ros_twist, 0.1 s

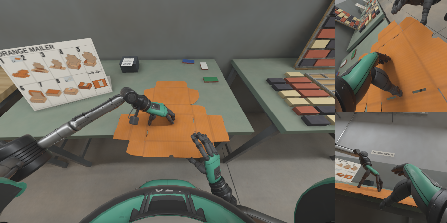R 270 -95 890, 78 57 -25, 37 -11 92, 96, tips 16 -15 122, 21 105 124, 4 106 126, -13 107 122, -28 104 102. L 411 34 855, 1 -2 -100, -10 99 -2, 96, tips 15 12 123, 21 -105 124, 3 -108 125, -13 -107 122, -28 -104 102. Base. Head 0 48. Camera 110 0 1339, 61 0 -79, 0 -100 0

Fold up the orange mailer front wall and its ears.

right_twist: {linear: {x: 0.055, y: -0.010, z: 0.080}, angular: {x: 0.15, y: 0.65, z: 0.01}}
right_gripper: {position: 0.094}
right_thumb: {thumb_x: 0.000, thumb_y: 0.000, thumb_z: 0.000}
right_index: {index_x: 0.000, index_y: 0.000, index_z: 0.000}
right_middle: {middle_x: 0.000, middle_y: 0.000, middle_z: 0.000}
right_ring: {ring_x: 0.000, ring_y: 0.000, ring_z: 0.000}
right_little: {little_x: 0.000, little_y: 0.000, little_z: 0.000}
left_twist: {linear: {x: 0.000, y: 0.000, z: 0.000}, angular: {x: 0.00, y: 0.00, z: 0.00}}
left_gripper: {position: 0.096}
left_thumb: {thumb_x: 0.000, thumb_y: 0.000, thumb_z: 0.000}
left_index: {index_x: 0.000, index_y: 0.000, index_z: 0.000}
left_middle: {middle_x: 0.000, middle_y: 0.000, middle_z: 0.000}
left_ring: {ring_x: 0.000, ring_y: 0.000, ring_z: 0.000}
left_little: {little_x: 0.000, little_y: 0.000, little_z: 0.000}
cmd_vel: {linear: {x: 0.000, y: 0.000}, angular: {z: 0.00}}
head: {pan: 0.00, tilt: 0.00}
